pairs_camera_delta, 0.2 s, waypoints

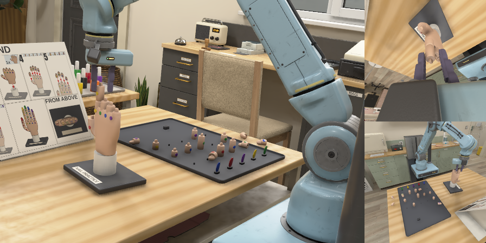R -200 -83 1150, -10 96 27, 96 2 28, 25. Base. Camera 466, 10 -96 -27

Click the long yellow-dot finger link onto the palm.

position x=-3 y=+0 z=+0 rotation rx=+0.1 ry=+0.0 rz=+0.0 | base forward=+0 left=+0 turn_left=+0.0
